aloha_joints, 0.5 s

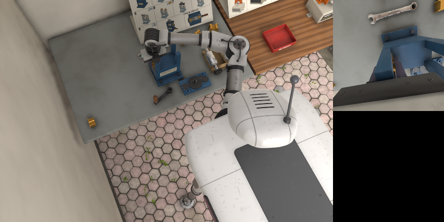R joints 38 95 -89 102 -85 91 -116, 732 113 122, -1 0 -100, -1 -100 0, 29. Torso joints 649. Base. Camera -6 351 1587, 31 -12 -94, -39 -92 -1
[0.669, 1.654, -1.546, 1.783, -1.479, 1.581, -2.019, 0.26, 0.649, 0.000, 0.000, 0.000]

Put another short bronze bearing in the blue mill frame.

[0.669, 1.658, -1.542, 1.783, -1.474, 1.584, -2.019, 0.40, 0.649, 0.000, 0.000, 0.000]
